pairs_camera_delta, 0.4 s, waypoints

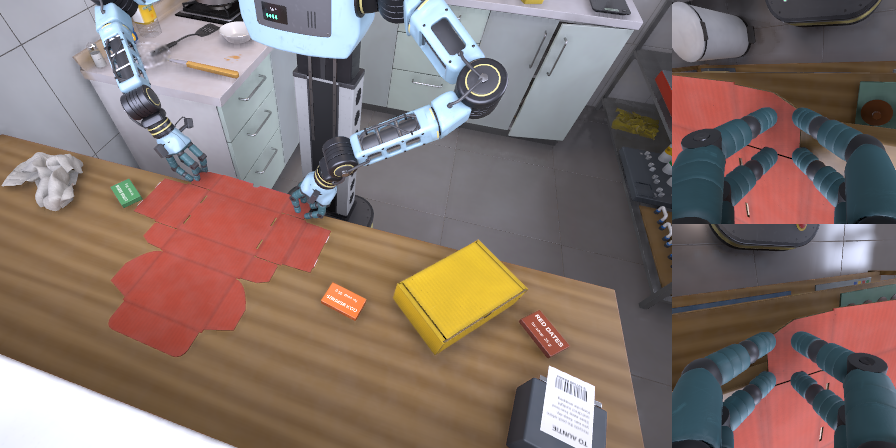R -396 -146 1009, 38 69 62, 85 1 -52, 11, tips 19 -14 131, 19 13 131, -19 13 131, -19 -15 132. L -79 -45 934, -40 44 81, 84 53 13, 11, tips 19 14 132, 19 -13 131, -19 -13 131, -19 15 132. Base. Camera 730, 1 -62 -79

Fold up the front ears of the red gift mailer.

R: position x=+37 y=+3 z=-16 rotation rx=+0.3 ry=+0.2 rz=-0.4 grip=-1 thumb thumb_x=+0 thumb_y=+1 thumb_z=+0 index index_x=+0 index_y=+0 index_z=+0 middle middle_x=+0 middle_y=+0 middle_z=+0 ring ring_x=+0 ring_y=-4 ring_z=+2 | L: position x=+30 y=+0 z=-16 rotation rx=+0.3 ry=+0.0 rz=+0.1 grip=-2 thumb thumb_x=+0 thumb_y=-2 thumb_z=-1 index index_x=+0 index_y=+0 index_z=+0 middle middle_x=+0 middle_y=+0 middle_z=+0 ring ring_x=+0 ring_y=+2 ring_z=+1 | base forward=+0 left=+0 turn_left=+0.0
